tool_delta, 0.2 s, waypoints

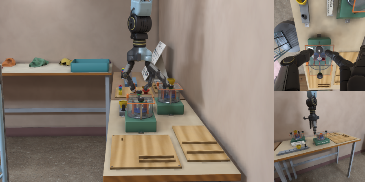R 12 324 1709, 0 100 0, 100 0 -3, 37, tips 0 -31 176, 30 124 157, 0 29 178, -30 124 157. Camera 484, 0 20 98, 100 0 0

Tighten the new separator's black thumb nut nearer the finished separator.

R500501510500500501501t500500500i500499501m500500500r500500500
